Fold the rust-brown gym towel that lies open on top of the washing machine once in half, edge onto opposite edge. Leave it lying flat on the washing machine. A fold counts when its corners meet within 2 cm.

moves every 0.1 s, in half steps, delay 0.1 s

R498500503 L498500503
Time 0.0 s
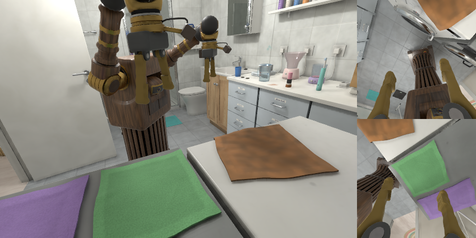C524 R486527351500600500458500409100e447459419 L533541454500600500459500409100e530488531

R512504507497504498500 L495502496498502499500
R539512515495510493500 L493506487497504498495
R568526526490518490500 L491512475494508495500
R592538535486524486500 L492518465492510491497
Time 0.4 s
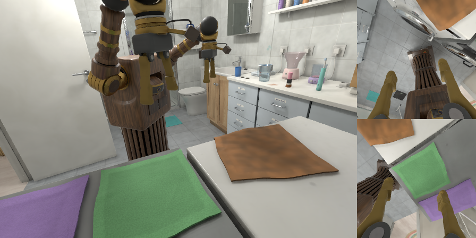C524 R489528352502600498455500410100e448459420 L533542453501600499457500410095e530488531

R606550541484528482500 L491520460490512490500
R612558543481530479500 L490522458489512488497
R610566541481532479500 L490522458489514488500
R609574540481532479500 L490522458489514488496
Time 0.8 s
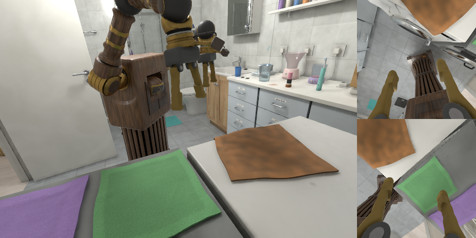C524 R507537358511599488441496419100e456462427 L532546446507600494451498413089e530489527

R605580538480534477500e581562523 L491520457487514490500
R601586537480534477500e571560510 L490520458487516490497
R595590535480534477500e567562502 L491518460487516487500
R589594533480532477500e571570498 L490518461487516487500
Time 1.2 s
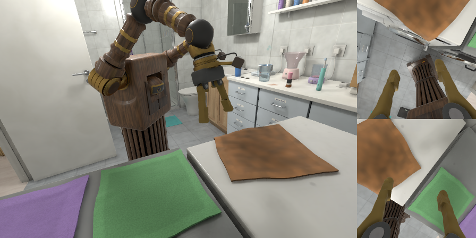C524 R526551364518595473426495433100e466469435 L531550439512598486444495418082e529491523

R567578525484526482500e558562488 L491514470490512490500
R539546515e535542469
R513516506495506493500e511520450 L497502495497502498500
R500500503e502510440
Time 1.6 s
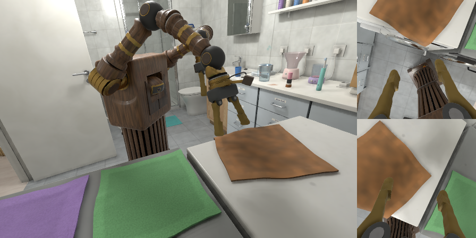C524 R537563368522590463417497444100e473475436 L530552434516597481438495422082e529492521

Re497508436 L496498502
Re498510435
Re498514435
R503508502500502497500e512526443 L496500499498500499497
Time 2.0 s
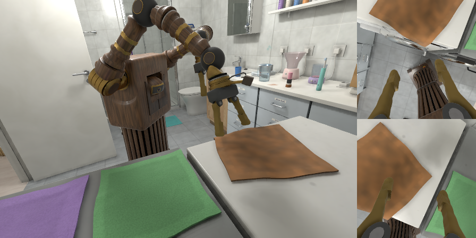C524 R537563368523590463417498444100e469472429 L530552434516597480438494422082e529492521

R523544510498506496500e545556469 L494506488497504498500
R543580516495510493500e579586494 L493510479494508495500
R552604521492510494500 L494512475492508494500
R548604520492510494500 L495512478493508492500
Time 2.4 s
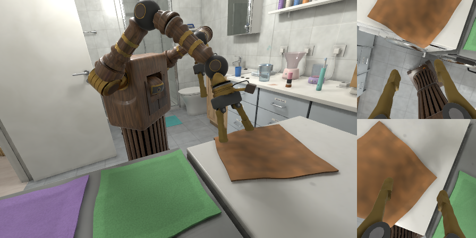C524 R542571369523589460415499448100e471475425 L529553432517596478436494423079e529492520

R533588519495508493500 L494508482495506493500
R522568515497506495500 L493506487497506495497
R511550509
R503534505
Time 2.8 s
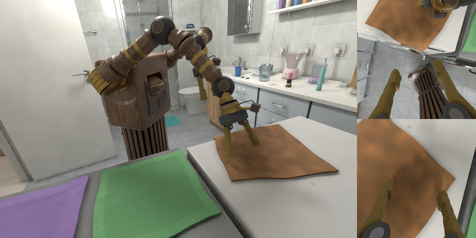C524 R548586371523587457412500452100e482487429 L529555429519595474433494426076e528493518

R498520503498500499500
R496510502
hold
hold
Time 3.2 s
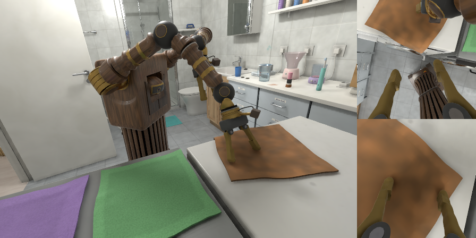C524 R548590372524587456412500452100e484491430 L529555428520595474433494426076e528493518

hold
hold
hold
L495496503
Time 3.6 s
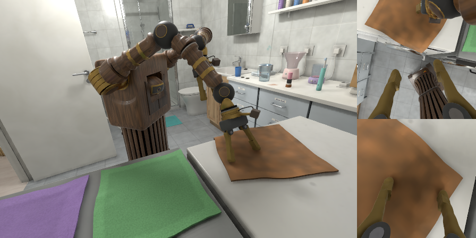C524 R548590372524586456412500452100e484491430 L529555428520595474433494426076e528493518

hold
hold
hold
hold
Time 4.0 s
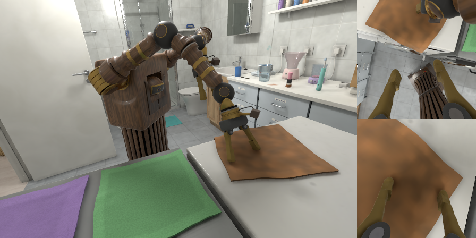C524 R548590372524587456412500452100e484491430 L529555429520595474433494426076e528493518

hold
R497502490500496500500 L495506491497504498500
R499504479500490500500 L492512478494508495494
R500504464500484500500 L490522461489512491500
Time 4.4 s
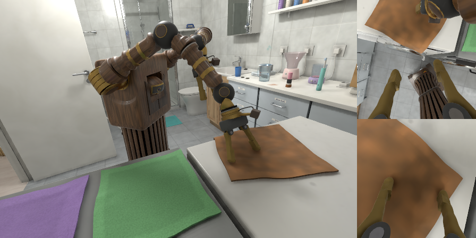C524 R548590371524587456413500451100e484491430 L529555428520594473432493427076e528493518

R502504453500480500500 L489528450487516487490
R502502443500476500500 L488534442484518485500
R501504437500474500500 L487538436482522484496
R501502437500474500500 L485536435482522484500
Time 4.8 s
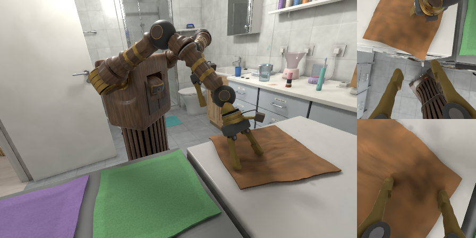C524 R549590363529587460419500441100e482491421 L527560420524590464425493434062e527495514

R500502439500476500500 L484534439484520485497
R500502449500478500500 L487528452486516486500
R500502459498482499500 L490522461489514488500
R497502475 L493514477
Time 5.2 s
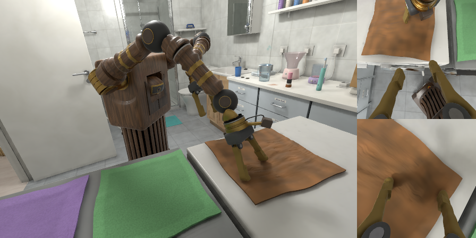C524 R550590354534587464428500431100e478493408 L525566409527584453418495443058e526499508

hold
hold
L496498502
R497504500
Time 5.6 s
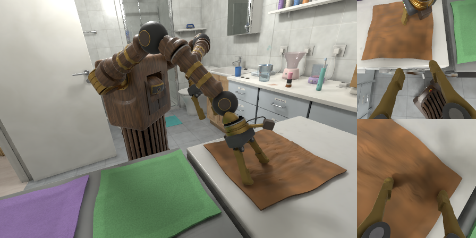C524 R550590351536586465430500429100e476494403 L525567407527583451416495446058e525501506

hold
hold
R493478492500506500497 L497504495497502498500
R491456480498512499490 L496510486495506496494
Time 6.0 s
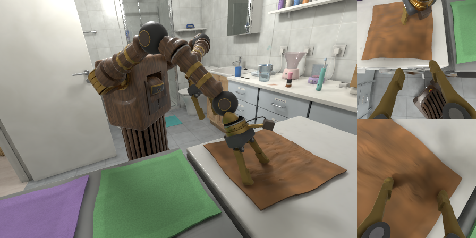C524 R550590351536586465430500429100e476494403 L525567407527583451416495446058e525501506

R486446463495524496490 L493518474492514491500
R480454454492534494465 L490520464487520487490
R476466443492542491500 L491526457484524485500
R475478434492544491460 L491532450482524484496
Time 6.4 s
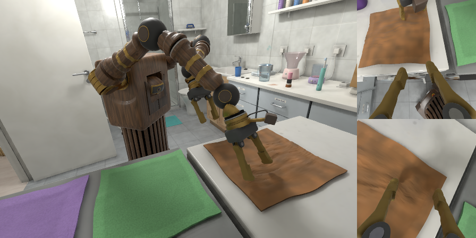C524 R548583345532585458420500440071e476491405 L524570402527579444412497453045e525503504

R472486429492544491500 L490540446482524484500
R470496428491542493500 L488548444484522485500
R473512435492536494500 L487554452487520487500
R477522446494528495500 L490554461489516491500
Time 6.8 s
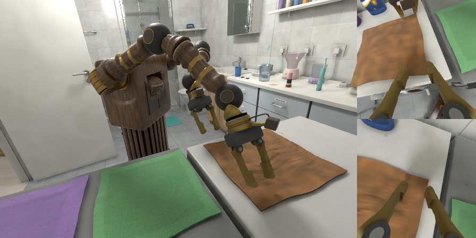C524 R544581333524581447408502462040e479494407 L523577393525570434406501466041e524510500

R483520466 L493538477492510494500
L495520491
R491500498
hold
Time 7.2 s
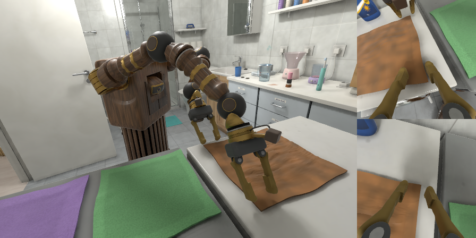C524 R542584327520580444405503470040e481500406 L523583388524567429404503471041e523517496

R495498503
hold
hold
hold
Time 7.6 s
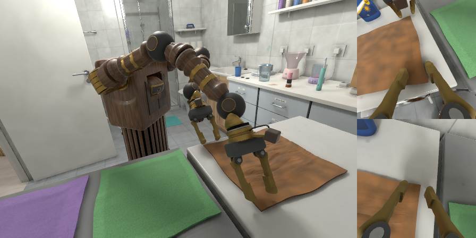C524 R542584326520580443405503470040e481500406 L523583388524567429404503471041e523517496

R495496503
hold
hold
hold
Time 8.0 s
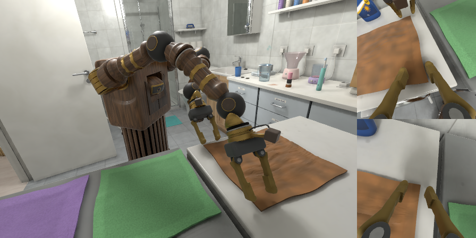C524 R542584326520580443405503470040e481500406 L523583388524567429404503471041e523517496

hold
R500510503 L496512505500498500500
R505520504500498500500 L496522505500496500500
R505528504 L496530505
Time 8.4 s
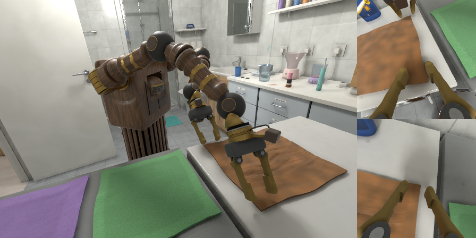C524 R542585326520580443405503470040e481500406 L523584388524567429405503471041e523517496

R500526503 L498528503
R496520505498498499500 L495522503
R495514503 L495518503
R496510505
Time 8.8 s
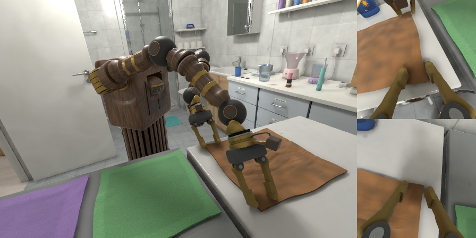C524 R543589326521580444405503470040e482504405 L523588388525566430405503469041e523520495

hold
hold
R495506503 L496506505
L496510505
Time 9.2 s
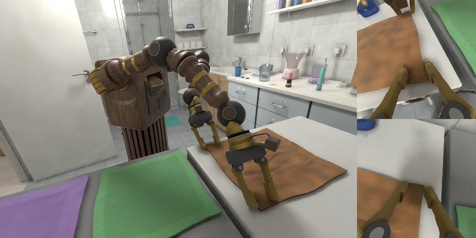C524 R543589326522579443405504469040e482504405 L523589388525566429405503469041e523521495

hold
hold
hold
R495506503502500501460 L496508505503500502490
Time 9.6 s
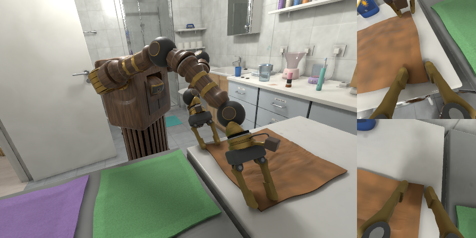C524 R543589326522579443405504469040e482504405 L523589388525566429405504469041e523521495

L496508505503500502490
L495508503502500501490
R493506502500500503500 L493508502502500501490
L492508504502500501490
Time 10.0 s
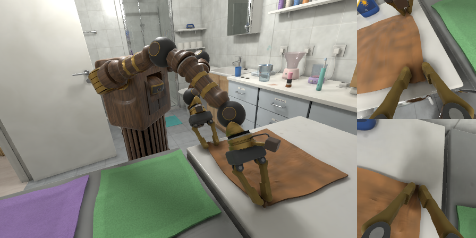C524 R543590326522580444405504469004e482504405 L523589388526566430405504469024e523521495

L492508504500500503490
L493508505500500503491
L495508503500500503495e503526500
L495506503502500501500
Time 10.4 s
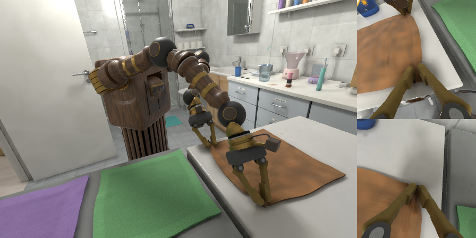C524 R543590326521580443405504469003e482505405 L523589388525566429405504469005e523521495

hold
hold
hold
hold
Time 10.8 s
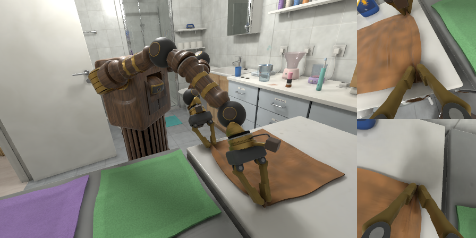C524 R543590326521580443405504469003e482505405 L523589388526566430405504469004e523522495

hold
hold
hold
hold
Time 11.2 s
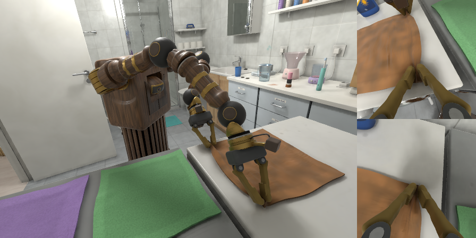C524 R543590326521580443405503469003e482505405 L523589388526566430405504469004e523522495

hold
hold
hold
hold
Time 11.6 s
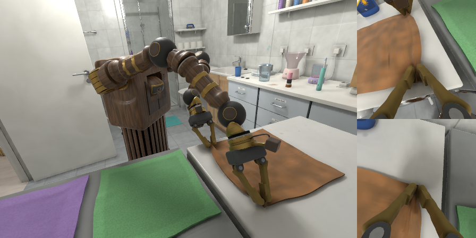C524 R543590326521580443405503469003e482505405 L523589388526566430405504469004e523522495

hold
hold
hold
hold
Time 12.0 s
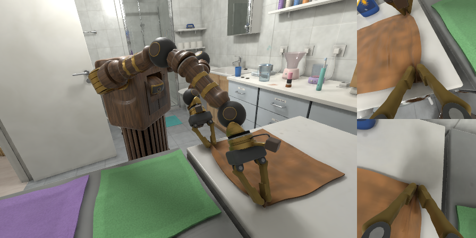C524 R543590326521580443405503469003e482505405 L523589388526566430405504469004e523522495

hold
hold
hold
hold
